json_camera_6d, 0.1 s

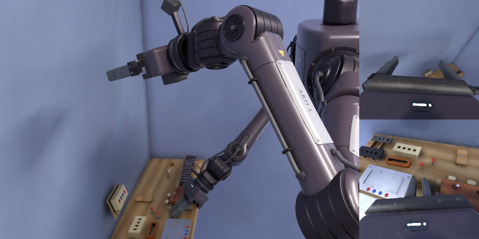R -18 306 1387, -71 71 6, -22 -30 93, 13. L -86 -102 841, -70 10 70, 65 -30 69, 110. Base. Camera 1592, -3 -95 -31
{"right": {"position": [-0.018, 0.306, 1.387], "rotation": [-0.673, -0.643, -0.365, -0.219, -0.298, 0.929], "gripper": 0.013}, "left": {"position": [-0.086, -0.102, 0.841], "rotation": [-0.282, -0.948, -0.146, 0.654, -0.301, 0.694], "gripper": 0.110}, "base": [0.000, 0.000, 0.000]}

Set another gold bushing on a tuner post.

{"right": {"position": [-0.019, 0.299, 1.386], "rotation": [-0.674, -0.643, -0.365, -0.218, -0.298, 0.929], "gripper": 0.000}, "left": {"position": [-0.086, -0.102, 0.841], "rotation": [-0.281, -0.949, -0.146, 0.654, -0.300, 0.694], "gripper": 0.110}, "base": [0.000, 0.000, 0.000]}
